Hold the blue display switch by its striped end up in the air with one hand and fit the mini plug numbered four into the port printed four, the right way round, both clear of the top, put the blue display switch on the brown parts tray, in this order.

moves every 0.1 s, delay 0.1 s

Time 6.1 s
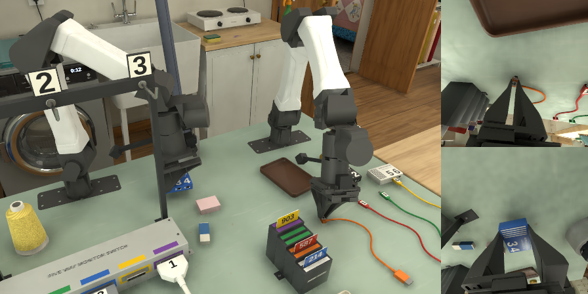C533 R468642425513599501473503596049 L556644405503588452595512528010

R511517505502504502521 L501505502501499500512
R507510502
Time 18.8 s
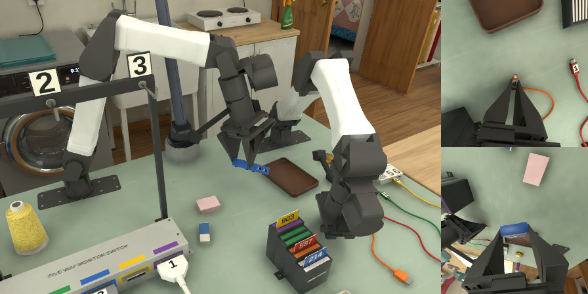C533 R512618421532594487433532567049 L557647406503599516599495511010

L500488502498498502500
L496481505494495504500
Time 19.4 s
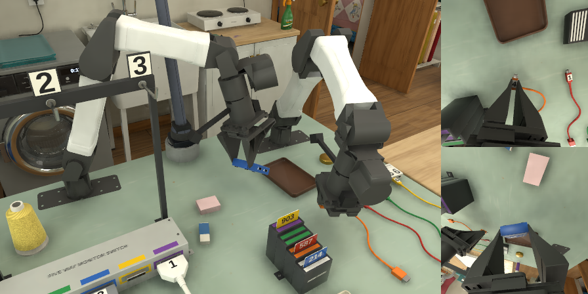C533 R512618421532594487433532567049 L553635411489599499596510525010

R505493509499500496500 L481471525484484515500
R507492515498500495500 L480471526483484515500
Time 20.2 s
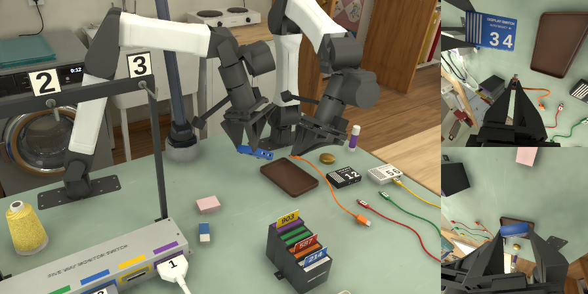C533 R515615433539591484435540565049 L539616429467583455573553543010

L488503507
L492503503
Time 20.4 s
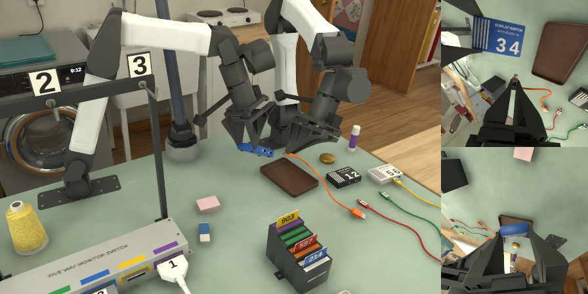C533 R515614434540590483435541564049 L536616430467582453572554544010

hold
hold
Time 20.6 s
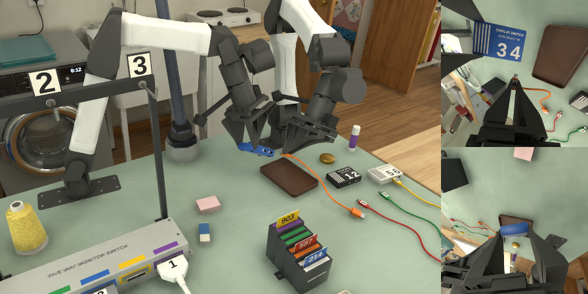C533 R515614434540590483435541564049 L535616430467582453572554543010

L500500500
hold
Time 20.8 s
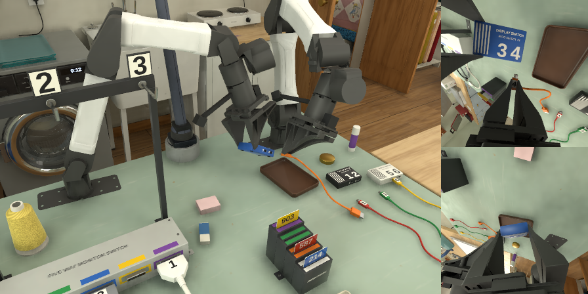C533 R515614434540590483435541564049 L536616430467582453572554543010

L499500500499500500500
L496499501498499500500
L492498503498498500500
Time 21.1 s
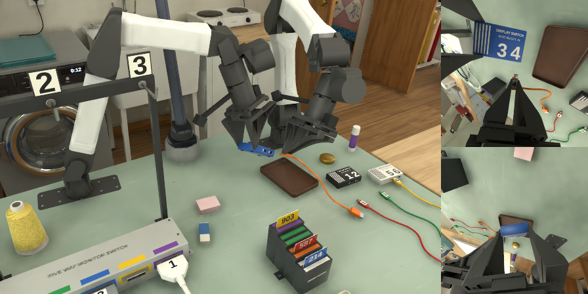C533 R515615434540590483435541564049 L535616430467581453572555543010

L491499504498497500500
L491500505
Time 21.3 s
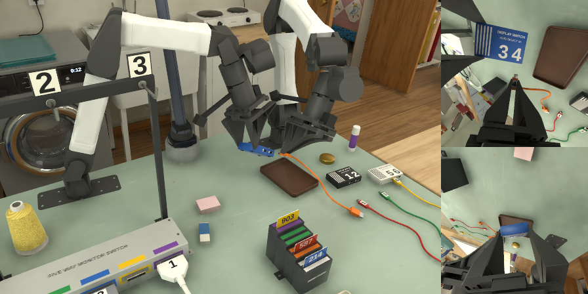C533 R515615434540590483435541564049 L534616431467581451571555544010

L493502504499498500500
L495502504
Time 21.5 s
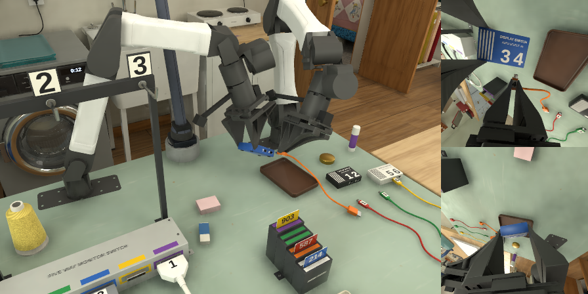C533 R515615434540590483435541564049 L532616432468580450570555544010

hold
hold
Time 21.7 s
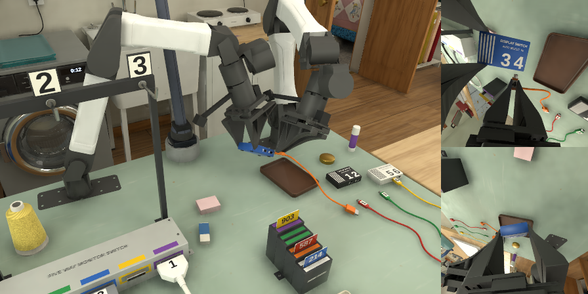C533 R515615434540590483435541564049 L531616433468580450570556545010

hold
hold
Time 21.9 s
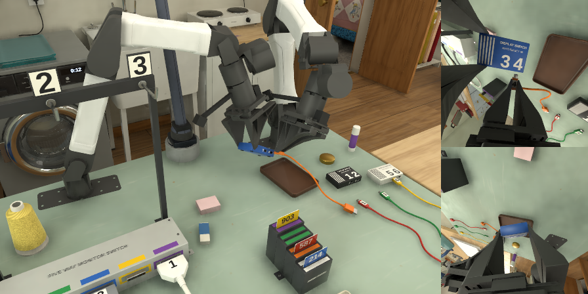C533 R515615434540590483435541564049 L531616433468580450570556545010

hold
L498500500500502501500
L497501500501503502500
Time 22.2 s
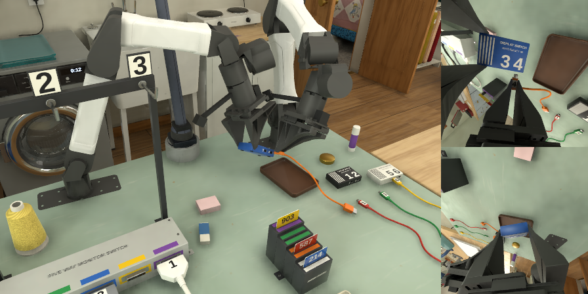C533 R515615434540590483435541564049 L531616433468580450570556545010

L496501501
L496501502
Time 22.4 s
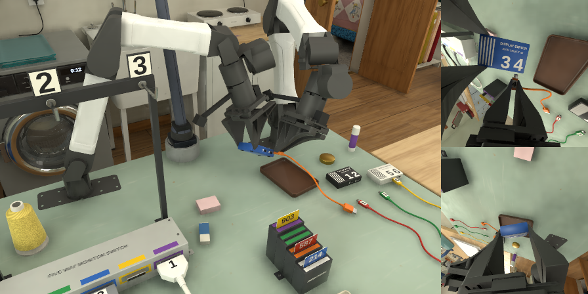C533 R515615434540590483435541564049 L531617433466580451570556544010

hold
R504497499499501498500 L497501503
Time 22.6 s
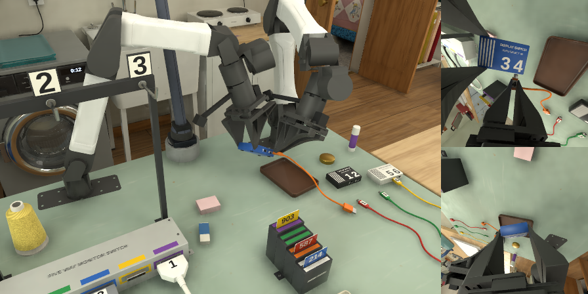C533 R515615434540590483435541564049 L530617433466580451570556543010

R510492494497503495500 L495503509504501502500
R517485489496504490500 L491505517507502504500
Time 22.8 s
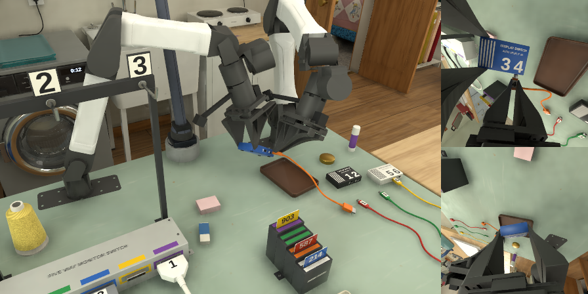C533 R516614434540590483436541565049 L530617433466580451570556543010

R522477484494505486500 L488507525511503506500
R529470477491508482500 L484509533515504508500
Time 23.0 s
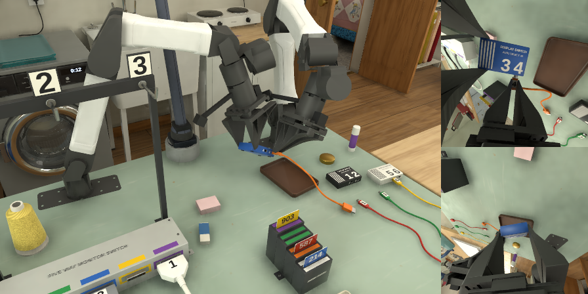C533 R516614433540590482436541565049 L530617434465580452570556543010

R535461469489510477500 L480511541520505510500
R541453463487512472500 L476511549523505512500
R542452462487512471500 L476511550524505512500
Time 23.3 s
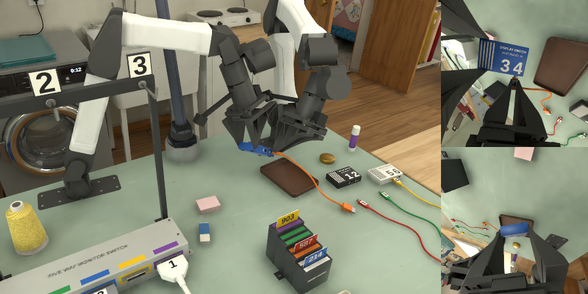C533 R516614433540590482437542565049 L529617434465580452570556543010

hold
R542452463
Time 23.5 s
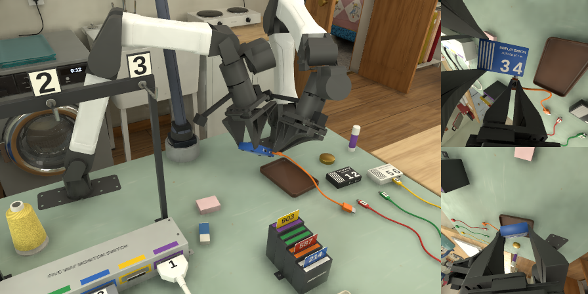C533 R516614433540590481437542565049 L529617434465581452570556543010

hold
R542451462487513471500 L476511551
R545447459486514469500 L474512555526506513500
R547442456485515466500 L472513559528506514500
R548438454484516465500 L471513562530507515500
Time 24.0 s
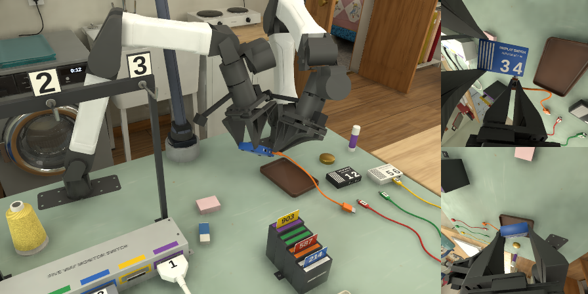C533 R516614433540590481437542565049 L529617434465580452570556544010

R549436452484517463500 L470513565531507516500
R550435452 L470513565
hold
L470513565
R550435452483517463500
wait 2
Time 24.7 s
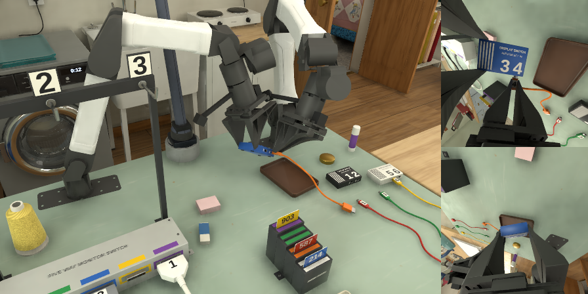C533 R516614433540589481437542565049 L529617434465580452570557544010

R539453463488512473500 L477512549524505511500
R529469473491508481500 L484510534519503507500
R523476476492507485500 L487508529517502505500
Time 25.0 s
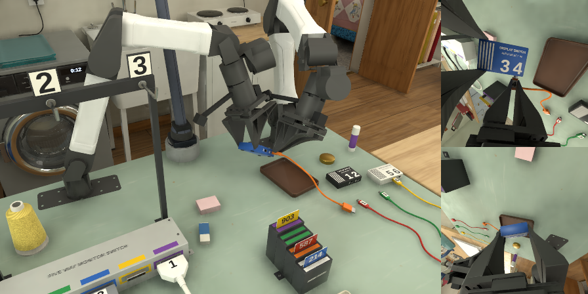C533 R516614433540590481436542565049 L529617434465581452570556544010

R520480477492507487500 L488506527516502503500
R520480476492507487500 L488505529516502503500
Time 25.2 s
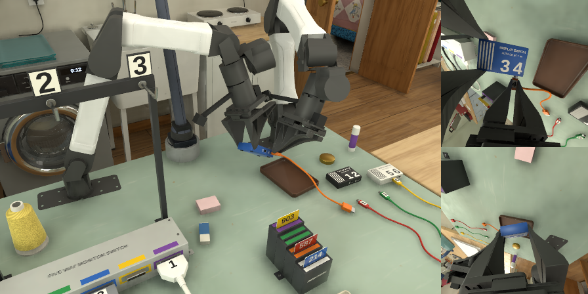C533 R515614433539590481436541565049 L529618434467582454571554545010

R522478475491508486500 L488506531516502504500
R525474473491508484500 L486506534517503506500
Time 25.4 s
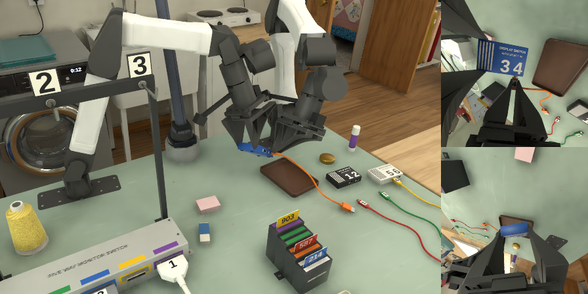C533 R516614433539590481436541565049 L529618434468583454571553547010

R529469471490509481500 L485507538518504507500
R533465468489510478500 L482508543520505508500
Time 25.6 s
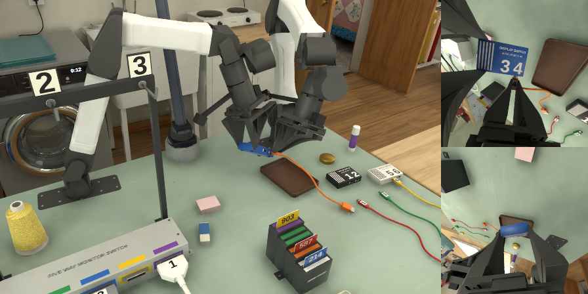C533 R516614433540590481436542565049 L529617434468583455571553547010

R536461466489512475500 L480509546522505509500
R537460465 L480509547
R537460466488511475500
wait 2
R540451460487514471500 L480512554525505511500
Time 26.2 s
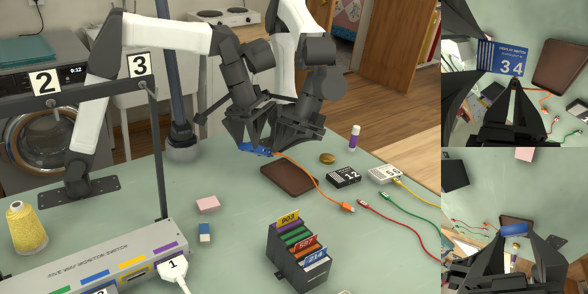C533 R516614433540590481436542565049 L529617434468583455571553547010

R544443455486515467500 L478513561528506512500
R546437451484517465500 L476514567531506514500
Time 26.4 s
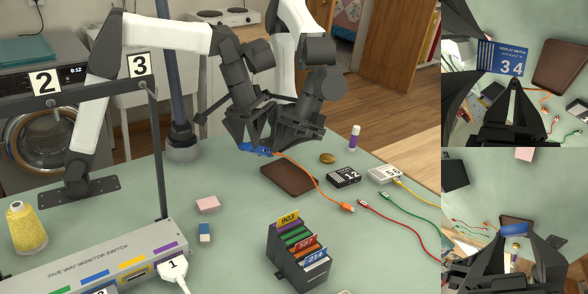C533 R516614433540589481437542565049 L529617434468583455571553547010

R547433448483518463500 L473514570533506514500
R547431447483518462500 L473514571533506514500
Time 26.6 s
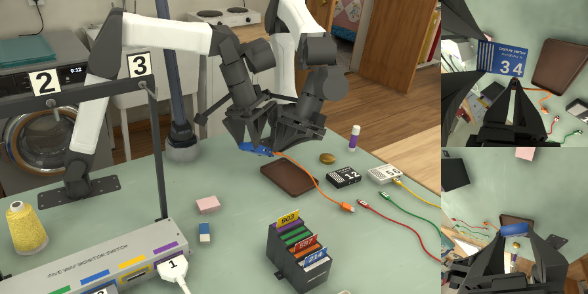C533 R516614433541589481437543565049 L529617435467583455571553546010

hold
hold
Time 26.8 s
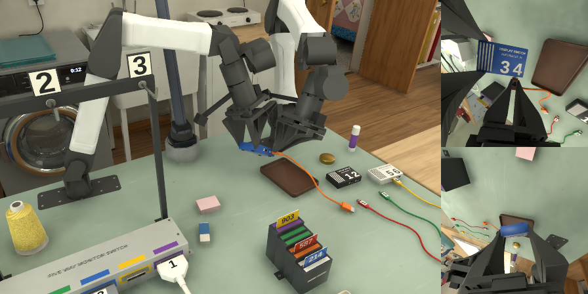C533 R516613433541589481437543564049 L529617435467583455571553546010

hold
R500500500500500500500 L500500500500500500500
hold
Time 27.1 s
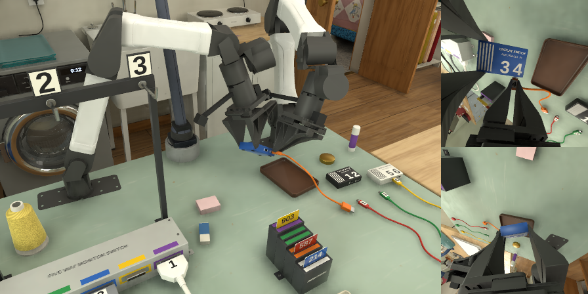C533 R514615434537592484434538564049 L530617433470582451572553545010

hold
hold
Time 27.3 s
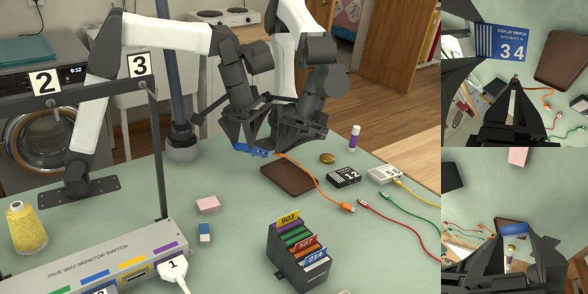C533 R513615434536592485433537564049 L531617432470582450572553545010

hold
hold
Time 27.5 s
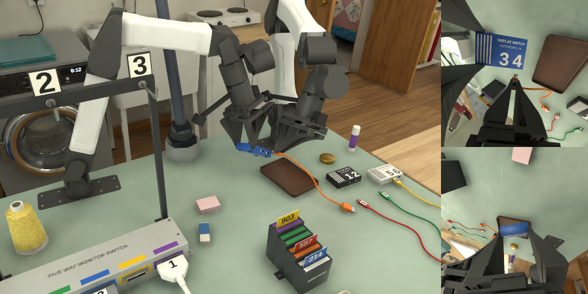C533 R515615434538591483434540564049 L530617433470583452572553546010

hold
hold
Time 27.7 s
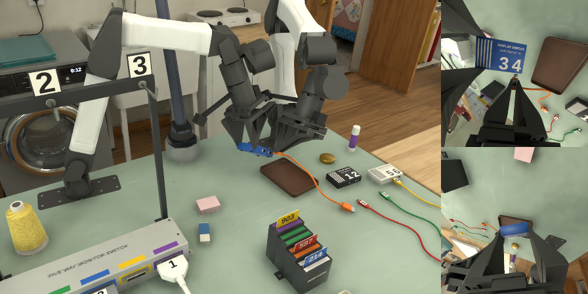C533 R515614434539590482435540564049 L530617434469583453572553546010

hold
L494501504502500504500
L494501503502499505500
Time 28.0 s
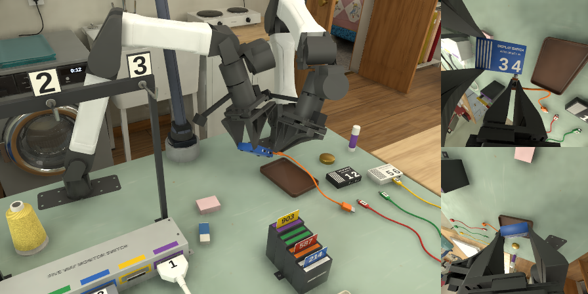C533 R515614434539590482435541564049 L530617434468583453571553546010

L495501502502499504500
L495501502502499503500
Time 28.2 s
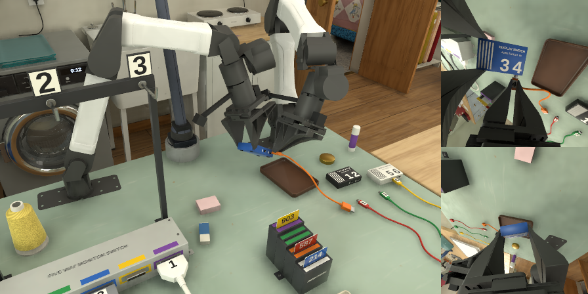C533 R515614434539590482435540564049 L530617433468582453570554547010

L496502503502499503500
hold
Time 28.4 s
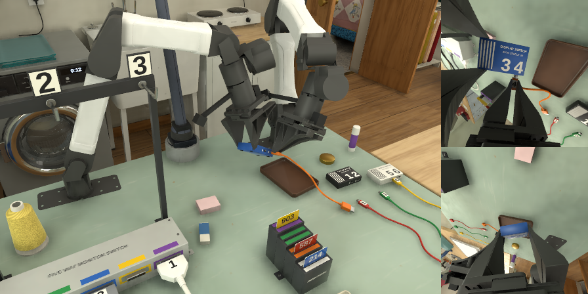C533 R515614434539591482435540564049 L529617433468582453569555548010

hold
L497501503
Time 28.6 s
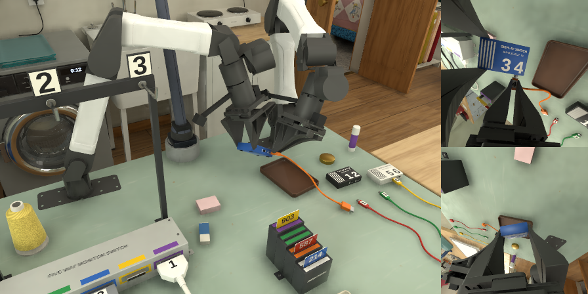C533 R515614434538591482435540564049 L529617433467582453568555548010

hold
L497500503501500500500
L498499504500500498500
hold
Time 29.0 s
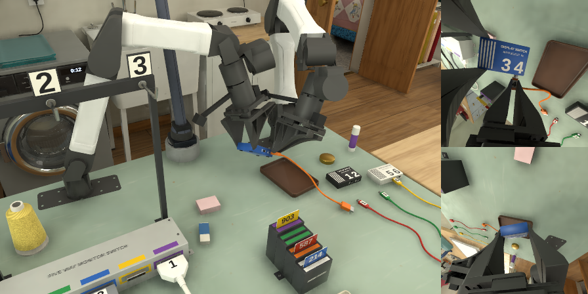C533 R515614434539591482435540564049 L529617433469582452569554548010

L498501505501500499500
L497502505
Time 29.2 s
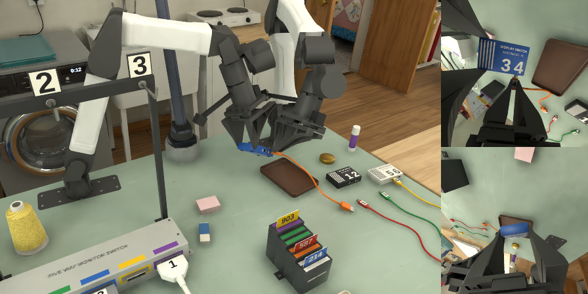C533 R515614434539590482435541564049 L529617433470582452570553548010

R506495495498502496500 L496503506502501501500
R511490490496503493500 L493505513506502503500
